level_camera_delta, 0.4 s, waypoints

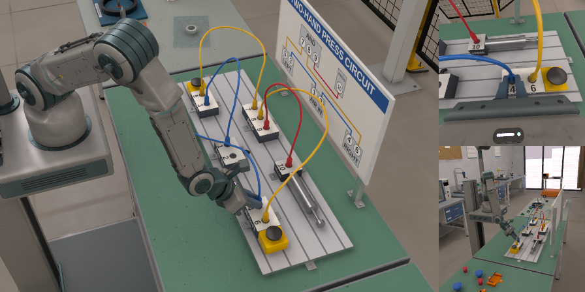R 95 1055 827, 66 71 24, 34 0 -94, 14. Camera 1928, 0 72 70, 100 0 0

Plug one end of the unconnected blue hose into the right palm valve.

R499518500499500502486
